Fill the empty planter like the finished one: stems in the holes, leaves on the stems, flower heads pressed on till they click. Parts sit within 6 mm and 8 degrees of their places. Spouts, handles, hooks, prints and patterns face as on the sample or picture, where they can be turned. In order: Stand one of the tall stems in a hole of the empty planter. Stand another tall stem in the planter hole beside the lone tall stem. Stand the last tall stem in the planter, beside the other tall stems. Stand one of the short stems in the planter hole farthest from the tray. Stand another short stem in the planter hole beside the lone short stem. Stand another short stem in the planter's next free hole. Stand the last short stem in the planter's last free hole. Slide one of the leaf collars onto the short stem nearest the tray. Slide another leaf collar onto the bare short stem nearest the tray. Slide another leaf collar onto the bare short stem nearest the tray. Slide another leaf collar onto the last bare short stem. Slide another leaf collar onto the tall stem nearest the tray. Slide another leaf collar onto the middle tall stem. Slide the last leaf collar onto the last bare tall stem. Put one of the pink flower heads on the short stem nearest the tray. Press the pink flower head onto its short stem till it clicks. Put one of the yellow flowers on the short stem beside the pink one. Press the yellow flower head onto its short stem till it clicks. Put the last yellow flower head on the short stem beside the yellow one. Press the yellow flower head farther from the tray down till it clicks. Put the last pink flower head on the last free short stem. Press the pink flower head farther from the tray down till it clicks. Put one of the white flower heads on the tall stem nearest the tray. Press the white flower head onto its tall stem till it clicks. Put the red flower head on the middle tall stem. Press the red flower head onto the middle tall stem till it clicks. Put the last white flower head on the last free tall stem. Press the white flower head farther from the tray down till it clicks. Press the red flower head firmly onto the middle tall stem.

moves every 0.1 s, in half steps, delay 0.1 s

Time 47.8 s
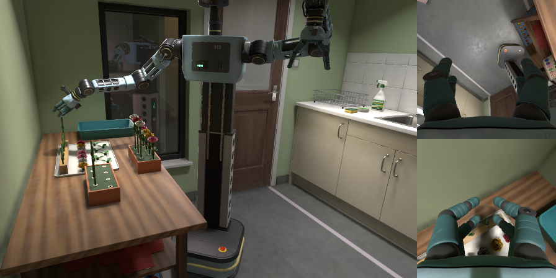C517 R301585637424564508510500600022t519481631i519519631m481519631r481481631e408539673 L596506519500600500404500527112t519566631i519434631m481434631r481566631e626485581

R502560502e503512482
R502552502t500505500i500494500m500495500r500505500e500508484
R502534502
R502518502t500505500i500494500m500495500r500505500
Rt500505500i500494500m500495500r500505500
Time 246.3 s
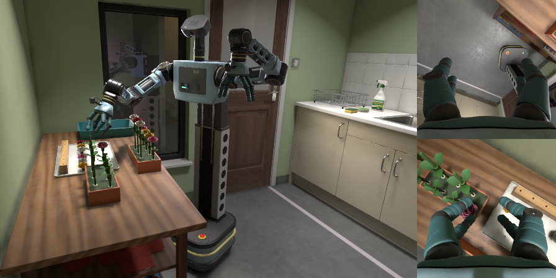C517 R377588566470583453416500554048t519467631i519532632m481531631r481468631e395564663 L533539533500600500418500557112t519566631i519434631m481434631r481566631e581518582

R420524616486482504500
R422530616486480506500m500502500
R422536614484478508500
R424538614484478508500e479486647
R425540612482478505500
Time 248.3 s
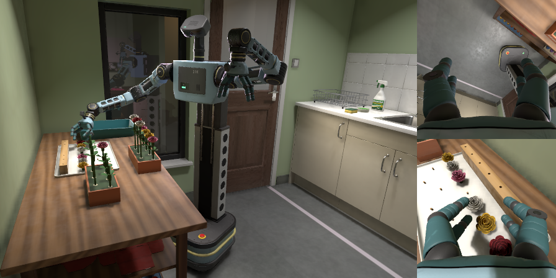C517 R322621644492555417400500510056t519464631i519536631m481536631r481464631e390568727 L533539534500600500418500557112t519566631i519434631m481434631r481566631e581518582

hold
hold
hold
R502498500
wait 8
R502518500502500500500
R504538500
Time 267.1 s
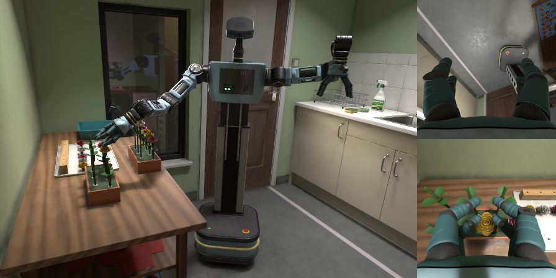C517 R394590538425556465458500591016t519484630i519516630m481516630r481484630e452566632 L651539578500600500400500509112t519566631i519434631m481434631r481566631e669518645

Rt500517493i500475488m500476489r500525488
Rt500498501i500503501m500503502r500497501
Rm500510504r500490504
hold
hold
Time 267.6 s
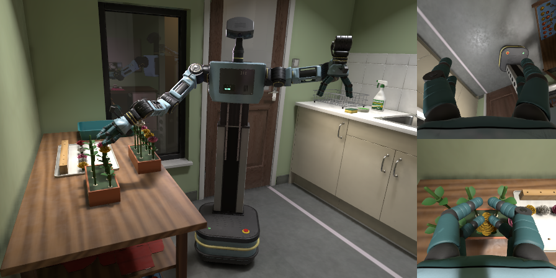C517 R394590538425556465458500591011t519485630i519512630m481513630r481487630e452566632 L651539578500600500400500509112t519566631i519434631m481434631r481566631e669518645

R500508504i500503501e496496500
R500518504
R500522504
R500518504
R500516504
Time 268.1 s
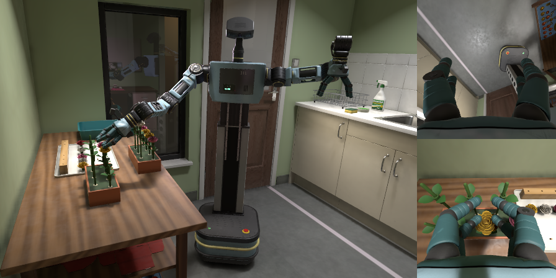C517 R394593538425556465458501591017t519483631i519516631m481517631r481483631e452566633 L651539578500600500400500509112t519566631i519434631m481434631r481566631e669518645

R498516502
R498514502
hold
R498506502
R498502504m500500501
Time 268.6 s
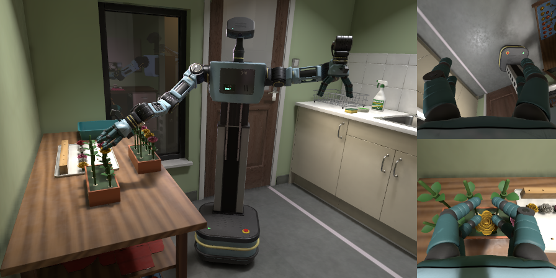C517 R395594538425555464458501591017t519483631i519517631m481517631r481483631e452566633 L651539579500600500400500509112t519566631i519434631m481434631r481566631e669518645

R498496504
R498492504
R498488504
R498484504
hold
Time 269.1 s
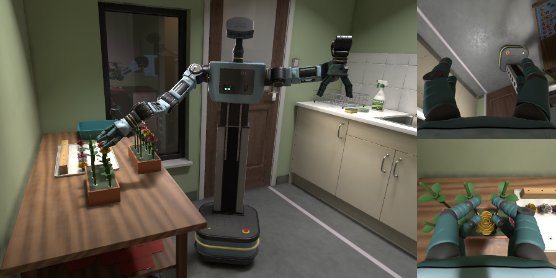C517 R395593538425556465458500591017t519483631i519517631m481517632r481483631e452566633 L651539578500600500400500509112t519566631i519434631m481434631r481566631e669518645

Rm500500499
hold
R500498502
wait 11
R500486504
R502476504500498500500
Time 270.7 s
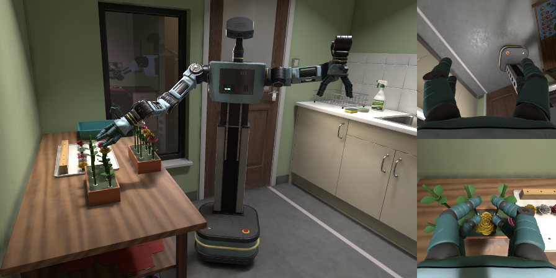C517 R395591538425556465458500591017t519483631i519517631m481517631r481483631e452566633 L651539578500600500400500509112t519566631i519434631m481434631r481566631e669518645

R506468506500492500500
R512470508500484500500t500494500i500507500m500506500r500494500
R518476513500474500500t500482500i500518500m500518500r500482500
R524480515500464500500t500482500i500519500m500518500r500482500
R526484515500458500500i500514500
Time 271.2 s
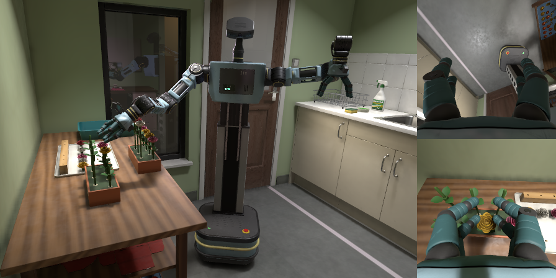C517 R397586539428556459451500587029t519477631i519522631m481522631r481478631e449567637 L651539578500600500400500509112t519566631i519434631m481434631r481566631e669518645

R525486517500454500500e460512563
R526488515500454500500e460504561
R526490515500454500500e460498559
R526490515500454500500
R526490515500454500500
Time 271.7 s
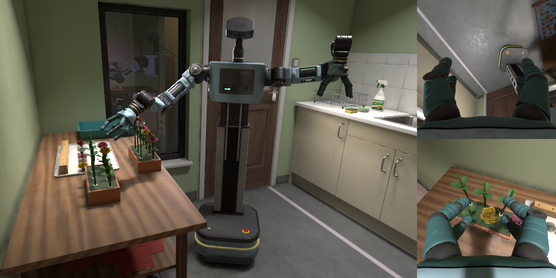C517 R403583542445556438425500566055t519464631i519536631m481536631r481465631e441570650 L651539578500600500400500509112t519566631i519434631m481434631r481566631e669518645

R528490515500456500500
R528490515500460498500
R528490515500468498500
R524492515500476498500
R516494510
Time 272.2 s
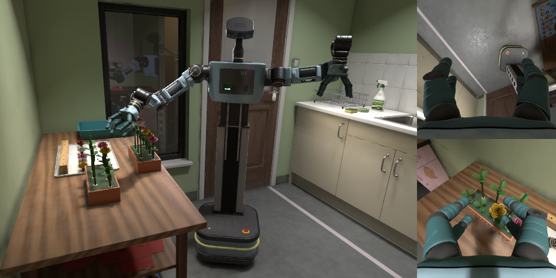C517 R409581544466556424409500541056t519464631i519536631m481536631r481465631e434568660 L651539578500600500400500509112t519566631i519434631m481434631r481566631e669518645

hold
R502498502500498500500
hold
hold
B501500499
B505499492
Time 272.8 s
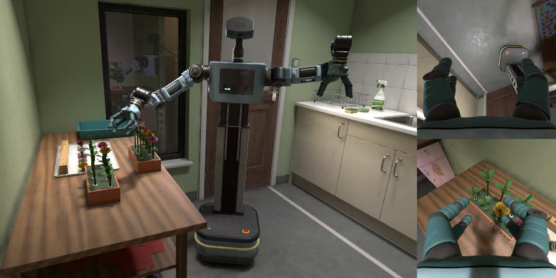C517 R411581545471556423406500535056t519464631i519536631m481536631r481465631e433567662 L651539578500600500400500509112t519566631i519434631m481434631r481566631e669518645

B513496479
B523493464
B532491450
B539489439
B544486431
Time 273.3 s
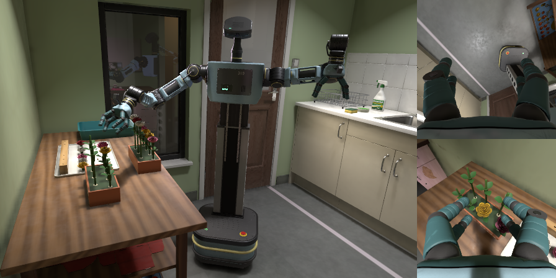C517 R396580551464556426410499544056t519464631i519536631m481536631r481465631e428567665 L637539562500600500402500518112t519566631i519434631m481434631r481566631e661518625

B546485426
B546485425
R498498508498500500500 B545485427
B541487434
B536489443
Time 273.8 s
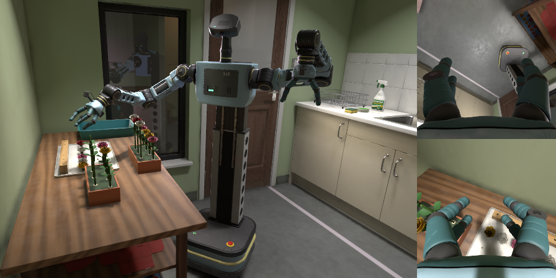C517 R353581573446556438424500565056t519464631i519536631m481536631r481465631e414567675 L589539520500600500410500543112t519566631i519434631m481434631r481566631e630518576

B528492455
B520494469
B509497484
hold
hold
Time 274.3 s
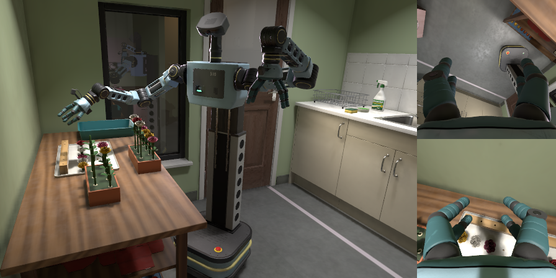C517 R332581590437556446435500576056t519464631i519536631m481536631r481465631e408567683 L558539503501600500417500556112t519566631i519434631m481434631r481566631e607518553

hold
hold
hold
R498502500
hold
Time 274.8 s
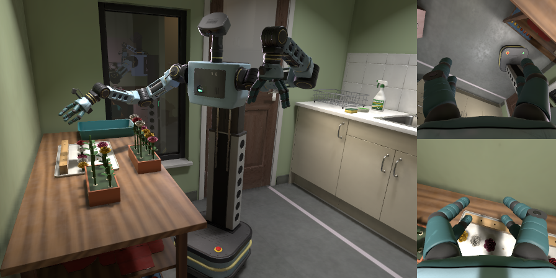C517 R333581590437556446435500576056t519464631i519536631m481536631r481465631e408567683 L559539504500600500417500556112t519566631i519434631m481434631r481566631e607518553

hold
hold
hold
hold
R516524488500492500500
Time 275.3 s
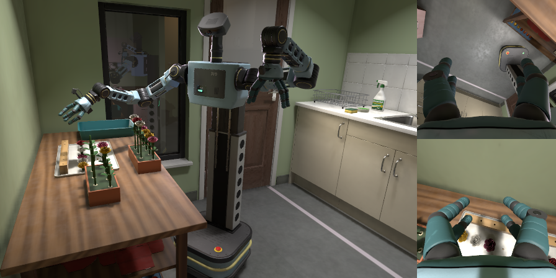C517 R333581590437556446435500576056t519464631i519536631m481536631r481465631e408567683 L559539504500600500417500556112t519566631i519434631m481434631r481566631e607518553

R533546477500484500500
R545566469500472500500
R545568465498462500500
R543568467500456500500
R541562469498454500500
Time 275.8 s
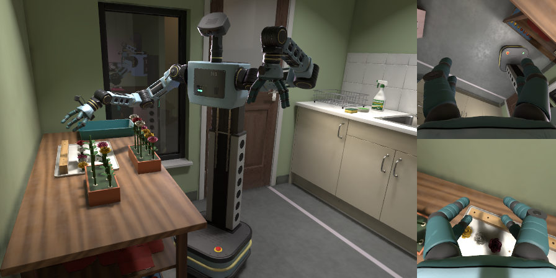C517 R339590585445556438425500566056t519464631i519536631m481536631r481465631e410569683 L559539504500600500417500556112t519566631i519434631m481434631r481566631e607518553

R539560473500454500500
R537558475498454500500
R535558475500454500500
R535562473498454500500
R535568473500456500500
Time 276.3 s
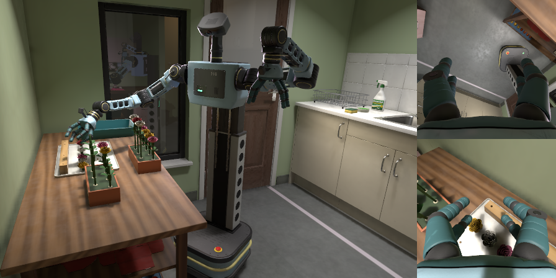C517 R348604578469556423407500537056t519464631i519536631m481536631r481464631e410569683 L559539504500600500417500556112t519566631i519434631m481434631r481566631e607518553

R535572473498460500500
R529566479498470500500
R520556487500480500500
R512536494500490500500
hold
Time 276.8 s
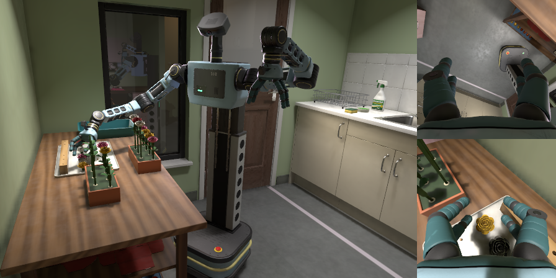C517 R354619573491555417401500511056t519464631i519536631m481536631r481464631e412574673 L559539504500600500417500556112t519566631i519434631m481434631r481566631e607518553

hold
hold
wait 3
R498498502
hold
hold
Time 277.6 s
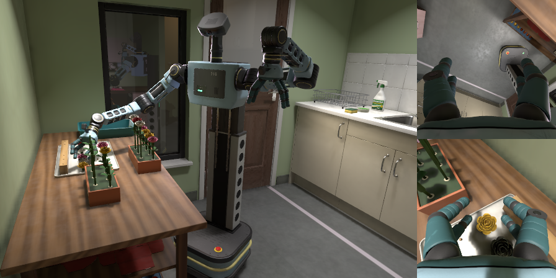C517 R355621572492555417400500510056t519464631i519536631m481536631r481464631e412574671 L559539504500600500417500556112t519566631i519434631m481434631r481566631e607518553

hold
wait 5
R502518504
R504536504502500500500
R504548504
R502544502
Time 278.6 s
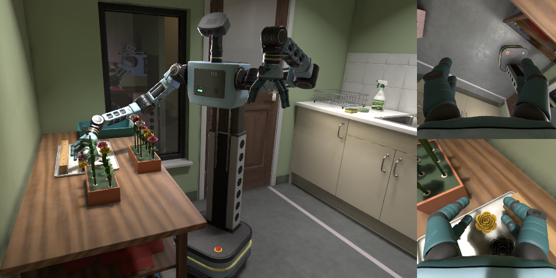C517 R355625573492556417400500509056t519464631i519536631m481536631r481464631e413575670 L559539504500600500417500556112t519566631i519434631m481434631r481566631e607518553

R502530502
R502514500
hold
hold
hold
Rt500505500i500495500m500495500r500505500
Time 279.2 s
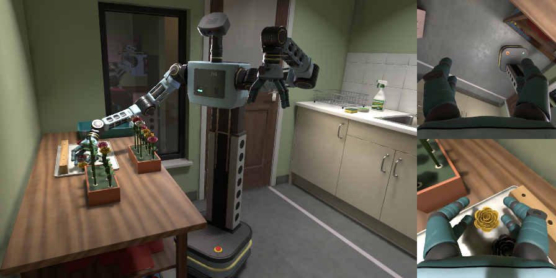C517 R355630573492556418400500509056t519464631i519536631m481536631r481464631e414576667 L559539504500600500417500556112t519566631i519434631m481434631r481566631e607518553

hold
Rt500505500i500495500r500505500
Rt500505500i500495500m500495500r500505500
Rt500503499i500496499
Ri500496499r500504499
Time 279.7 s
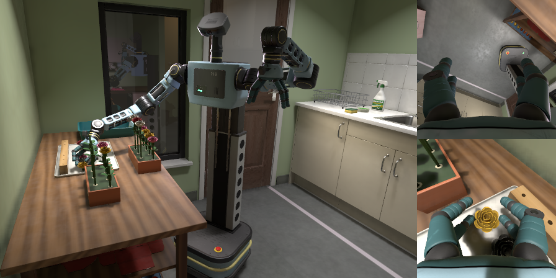C517 R355630572492556418400500510044t519471631i519530631m481531631r481469631e414576667 L559539504500600500417500556112t519566631i519434631m481434631r481566631e607518553

Ri500498499
hold
hold
hold
R500492502
R500484502
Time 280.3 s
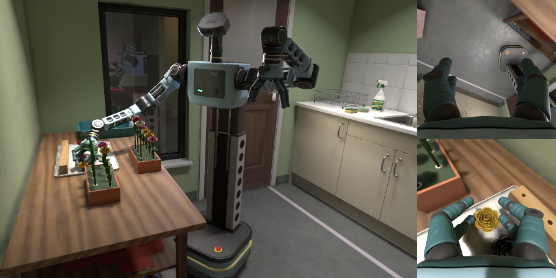C517 R355630572492556418400500510040t519472630i519528630m481531631r481470631e414576667 L559539504500600500417500556112t519566631i519434631m481434631r481566631e607518553

R500472502
R500460504500502502500
R502434514500508502500
R503410522500518500500
R499396526500528500500e475458583
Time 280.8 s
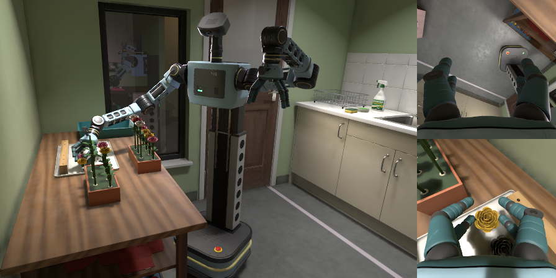C517 R355623573490556418401500511040t519472630i519528630m481531631r481470631e413575671 L559539504500600500417500556112t519566631i519434631m481434631r481566631e607518553

R493392522498538500500e476452569
R486398514498542500500
R480402505498544500500
R476408501498544500500
R472410497498546500500
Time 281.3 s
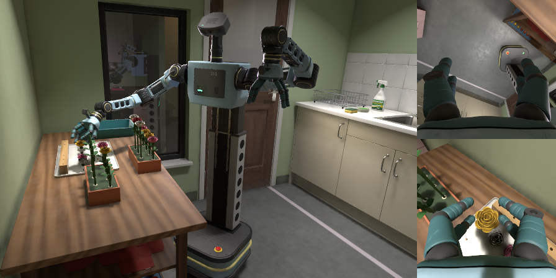C517 R353603577472556423406499534040t519472630i519528630m481531631r481470631e409567685 L559539504500600500417500556112t519566631i519434631m481434631r481566631e607517553

R466410491498548500500
R462410485500548500500
R457416469500544500500
R455426455500538500500
R462454449500528500500
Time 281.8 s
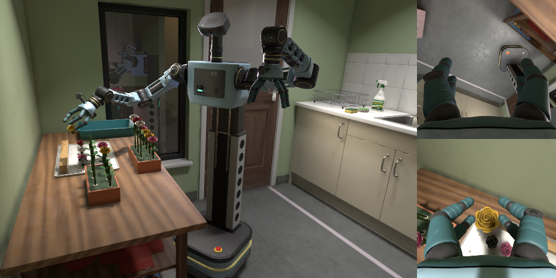C517 R344582575445556438425499566040t519472630i519528630m481531631r481471631e408568676 L559539504500600500417500556112t519566631i519434631m481434631r481566631e607517553

R473480451500518502500
R487498468
R496502484r500502500
hold
hold
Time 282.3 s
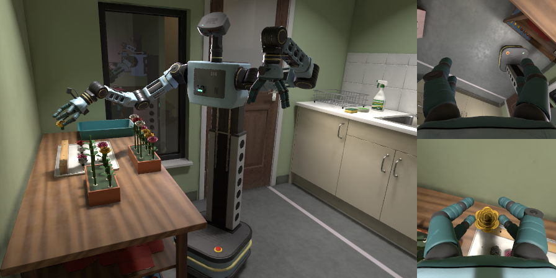C517 R338577566437556446434499575040t519472630i519528630m481531631r481471631e408567661 L559539504500600500417500556112t519566631i519434631m481434631r481566631e607518553

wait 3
R502500502
hold
hold
B500503499
B499511494
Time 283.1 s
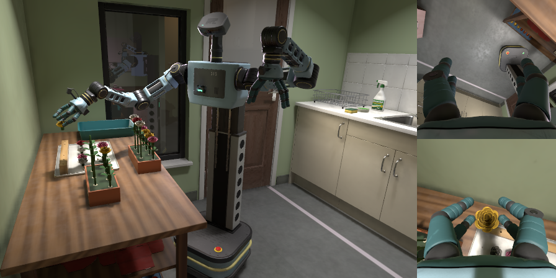C517 R339577565437556446434499575040t519472630i519528630m481531631r481470631e408567661 L559539504500600500417500556112t519566631i519434631m481434631r481566631e607518553

B498524488
R506496498500500500500 B497537482
R512494496 B496547478
B495554474
B495558472
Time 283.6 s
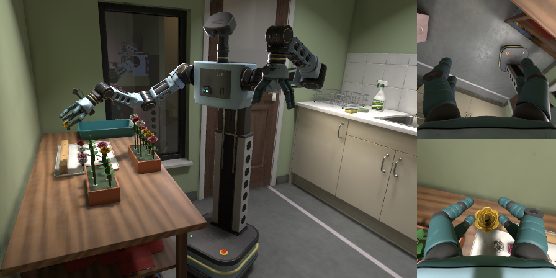C517 R346577568435556449438499578040t519472630i519528630m481531631r481470631e421567659 L563538496500600500420500560112t519566631i519434631m481434631r481566631e614518542

B495559471
B496557472
B496552475
B497544479
B497534484
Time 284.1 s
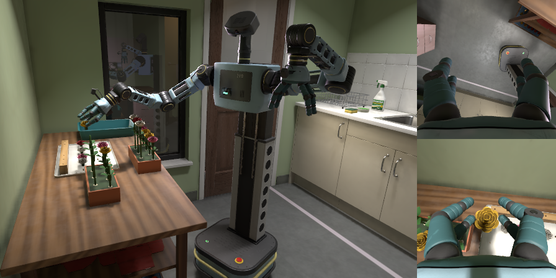C517 R365577570430556456446499584040t519472630i519528630m481531631r481470631e447567654 L574539476500600500426500568112t519566631i519434631m481434631r481566631e628517518

B498522489
B499510495
hold
hold
hold
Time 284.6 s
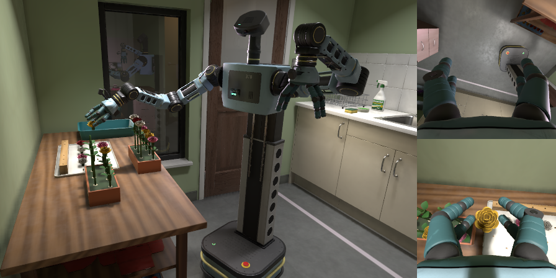C517 R371577570428556458449499586040t519472630i519528630m481531631r481470631e457567651 L577539470500600500429500570112t519566631i519434631m481434631r481566631e633517509

hold
hold
hold
hold
hold
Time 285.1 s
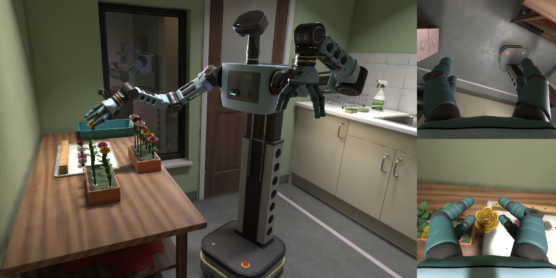C517 R371577570428556458449499586040t519472630i519528630m481531631r481470631e457567651 L577539470500600500429500570112t519566631i519434631m481434631r481566631e633518509

hold
hold
R523504477
R544510451500502500500
R568512426500504500500
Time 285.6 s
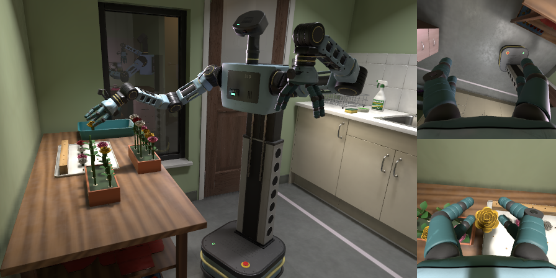C517 R372577570428556458449499586040t519472630i519528630m481531631r481470631e457568651 L576539470500600500429500570112t519566631i519434631m481434631r481566631e633518509

R583506414500506500500
R593500411498506500500e522518437
R599498413498508500500e524514435
R599506415498508500500e528514433
R595518417500508500500e532514431
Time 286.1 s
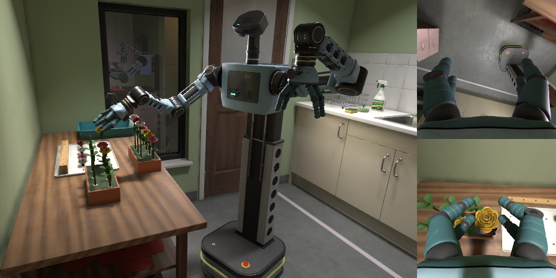C517 R389579552427556461453499588040t519472630i519528630m481531631r481470631e461572639 L576539470500600500429500570112t519566631i519434631m481434631r481566631e633517509

R584534423500508498500e536514435
R574548430e536512441
R556550446498504500500
R537544463
R519528483
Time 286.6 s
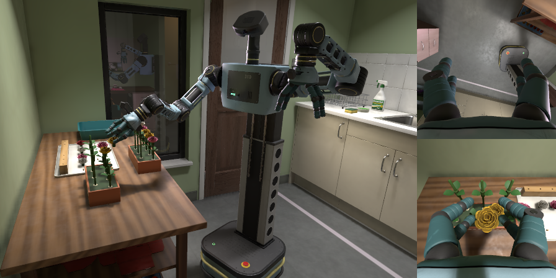C517 R407586535425556465457500590040t519472630i519528630m481531631r481470631e469575626 L577539470500600500429500570112t519566631i519434631m481434631r481566631e633518509

hold
hold
hold
hold
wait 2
R500498504
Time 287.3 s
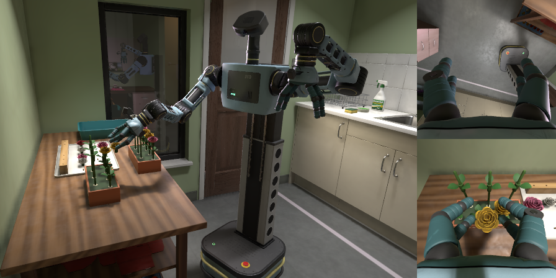C517 R409590533425556465458500591040t519472630i519528630m481531631r481470631e471576625 L577539470500600500429500570112t519566631i519434631m481434631r481566631e633518509

hold
hold
R500498504
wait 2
R500500504
hold
R494500494
R485500474
R475502455
R474502447
R477504455
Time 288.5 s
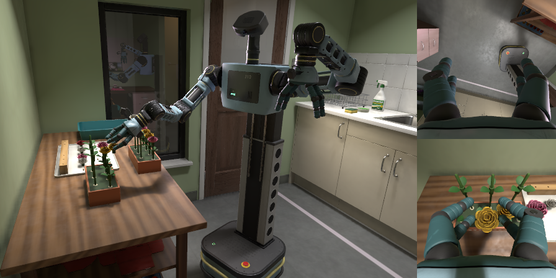C517 R407590530425556465458500591040t519472630i519528630m481531631r481470631e471574620 L577539470500600500429500570112t519566631i519434631m481434631r481566631e633518509

R485504470
R490506484
R496506494
R498510500
R500510504
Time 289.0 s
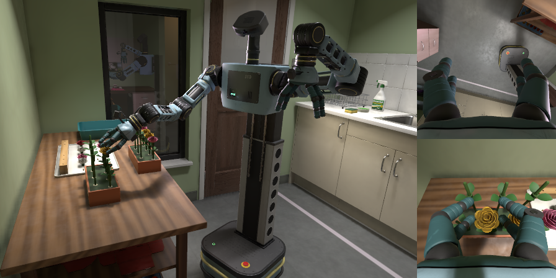C517 R403592522425556465458500591040t519472630i519528630m481531631r481470631e472569613 L577539470500600500429500570112t519566631i519434631m481434631r481566631e633518509

R500510504
R500508504
R500508504
hold
hold
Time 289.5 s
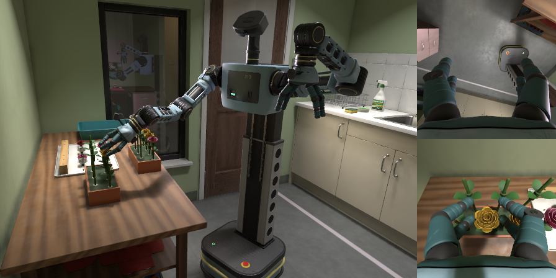C517 R403594522425556465458500591040t519472630i519528630m481531631r481470631e472569613 L577539470500600500429500570112t519566631i519434631m481434631r481566631e633518509

hold
R498502502
R496508500
R496510500t500499501i500501501m500498500r500502500
Rt500497501i500504501m500501500r500499500
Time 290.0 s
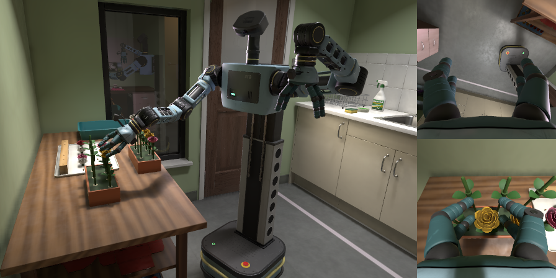C517 R403595521425556465458500591040t519472630i519528630m481531631r481470631e472569613 L577539470500600500429500570112t519566631i519434631m481434631r481566631e633518509

R500498502t500496501i500505501m500502500r500498500
R500488504r500498500
R500474504t500498500i500503500r500498500
R498462504
R498468504r500499500e490486498
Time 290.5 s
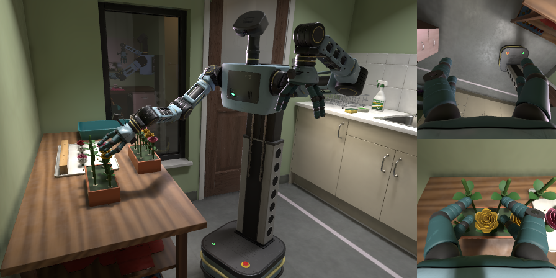C517 R403594521425556465458500591049t519467631i519532631m481533631r481467631e472569612 L577539470500600500429500570112t519566631i519434631m481434631r481566631e633518509

hold
R500492504
hold
hold
Rt500506500i500494500m500494500r500506500
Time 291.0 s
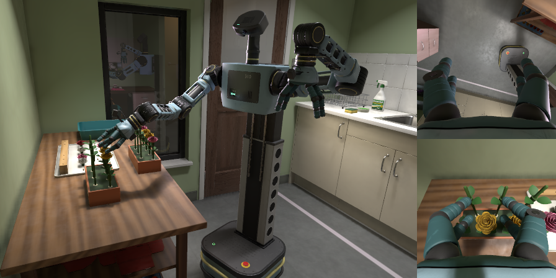C517 R402590521425556465458500591050t519467631i519533631m481533631r481467631e471567613 L576539470500600500429500570112t519566631i519434631m481434631r481566631e633517509

Rt500512500i500488500m500488500r500512500
Rt500512500i500488500m500488500r500512500
Rt500511500i500488500m500488500r500512500
Rt500509497i500487496m500487496r500513496
Rt500503500i500496500m500496500r500504500
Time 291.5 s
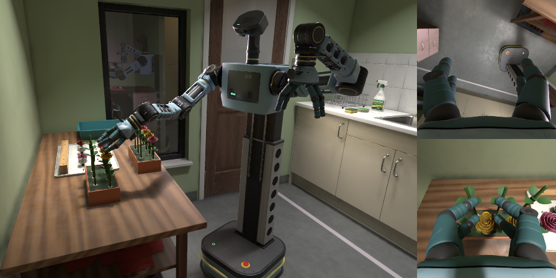C517 R402590521425556465458500591023t519481631i519520631m481520631r481480631e471567613 L577539470500600500429500570112t519566631i519434631m481434631r481566631e633517509

Rt500509497i500486495m500486495r500513495
Rt500517493i500475488m500475488r500524489
Rt500503499i500495499m500495499r500504499
Rt500492503i500510504m500510504r500490504
hold
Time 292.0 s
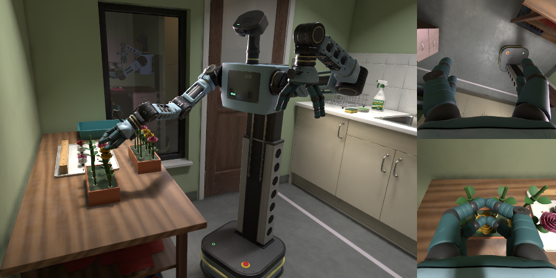C517 R402590521425556465458500591000t519491628i519505627m481507627r481493627e471567613 L577539470500600500429500570112t519566631i519434631m481434631r481566631e633517509

Rr500492503
R500502504
R500510504
R500518504
R500520502
